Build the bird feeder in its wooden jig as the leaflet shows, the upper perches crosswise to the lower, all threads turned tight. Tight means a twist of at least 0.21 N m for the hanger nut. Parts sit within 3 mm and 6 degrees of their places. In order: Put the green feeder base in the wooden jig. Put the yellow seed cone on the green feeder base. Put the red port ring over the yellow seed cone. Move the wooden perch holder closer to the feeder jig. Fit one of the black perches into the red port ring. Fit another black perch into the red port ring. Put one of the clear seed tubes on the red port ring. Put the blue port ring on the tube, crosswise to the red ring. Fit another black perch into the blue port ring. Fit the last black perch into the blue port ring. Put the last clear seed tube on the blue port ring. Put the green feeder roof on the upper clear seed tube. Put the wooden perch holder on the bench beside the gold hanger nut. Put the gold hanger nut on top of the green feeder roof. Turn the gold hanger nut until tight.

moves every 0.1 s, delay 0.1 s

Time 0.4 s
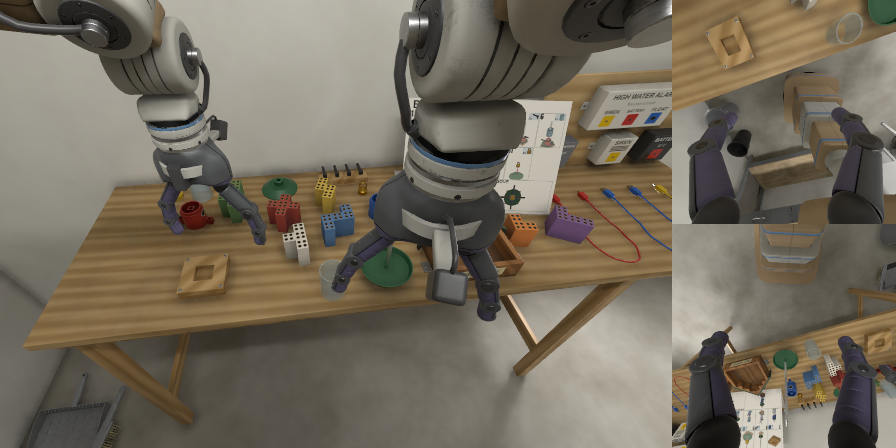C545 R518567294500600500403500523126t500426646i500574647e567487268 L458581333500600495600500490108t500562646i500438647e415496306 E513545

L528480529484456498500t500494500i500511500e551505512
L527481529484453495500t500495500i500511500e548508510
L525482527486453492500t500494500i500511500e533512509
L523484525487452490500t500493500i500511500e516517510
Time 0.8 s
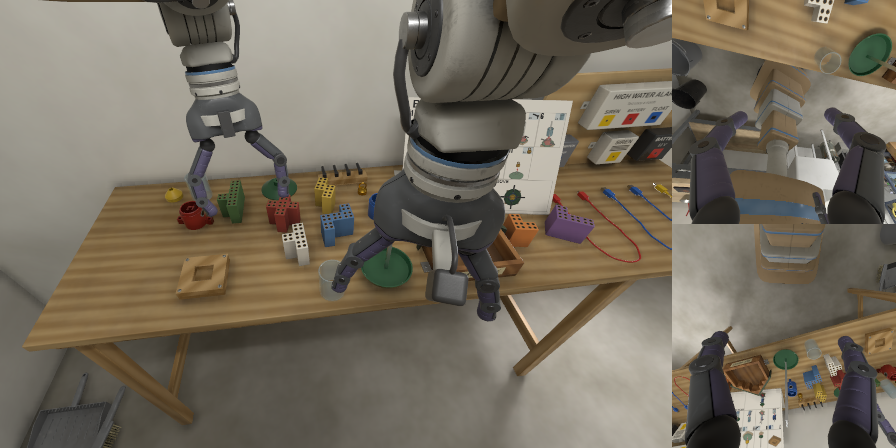C545 R518567294500600500403500523126t500426646i500574647e566487268 L469573345516596476585500553087t500555646i500451647e432499309 E513545

L523486523489453488500t500492500i500511500e497519511
L524489523491454486500t500492500i500511500e476521511
L527493523493456485500t500492500i500512500e463526511
L530496521496459485500t500492500i500512500
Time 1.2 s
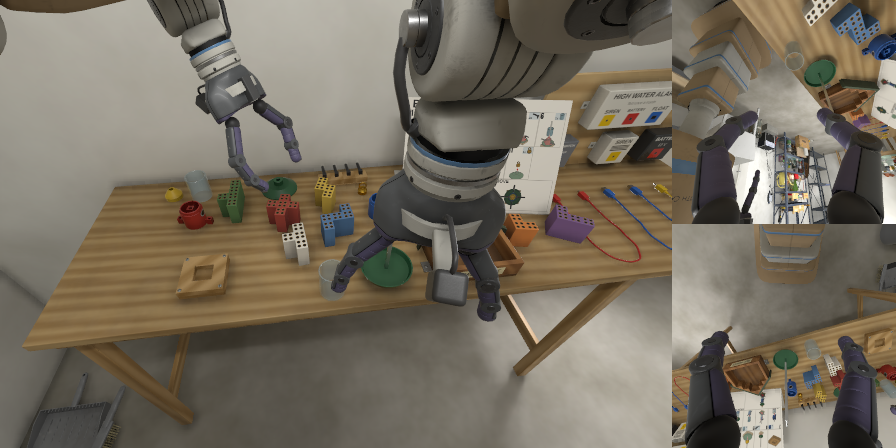C545 R518567294500600500403500523126t500426646i500574647e567487268 L480569355546587482536500593064t500545647i500464647e425507314 E513545

L529499518498465487500t500493500i500512500
L524501513500475490500t500489500i500511500
L517502507501486494500t500488500i500506500
Lt500488500i500505500
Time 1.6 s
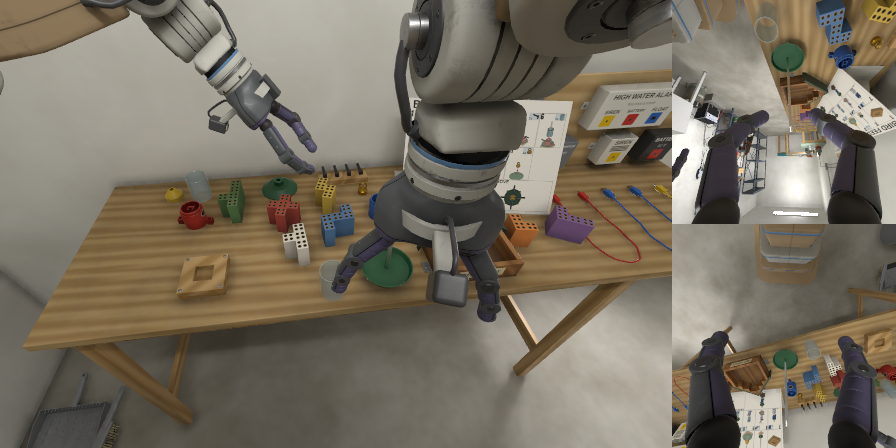C545 R518567294500600500403500523126t500426646i500574647e567487268 L490570361561579500499500600040t500533647i500477647e415518316 E513545

Lt500494499i500503499
Lt500493498i500512496
Lt500495500i500501500
Lt500492498i500509497
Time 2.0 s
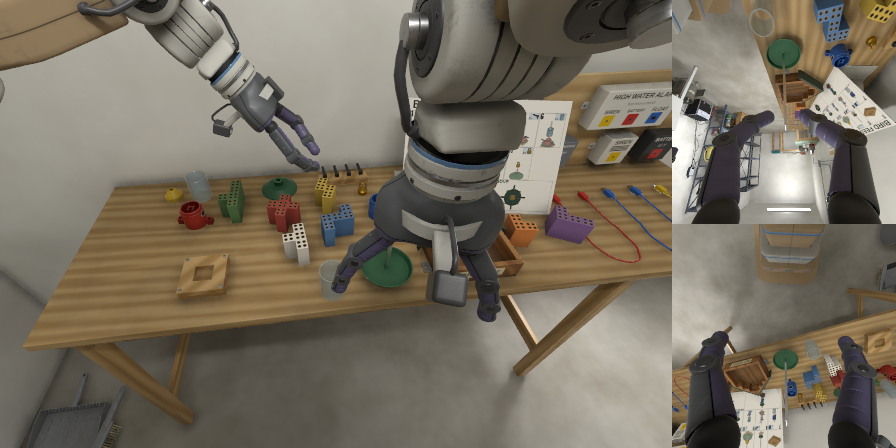C545 R518567294500600500403500523126t500426646i500574647e567487268 L490570362562579501498500600023t500524645i500484645e414518316 E513545

Lt500498501i500495502
hold
hold
hold
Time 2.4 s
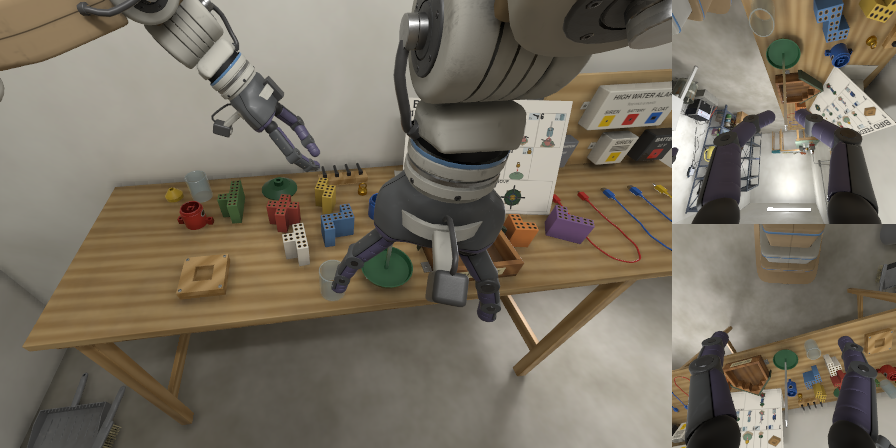C545 R518567294500600500403500523126t500426646i500574647e567487268 L490570362562579501498500600025t500521646i500480647e414518316 E513545

hold
hold
L502497497
L502497496
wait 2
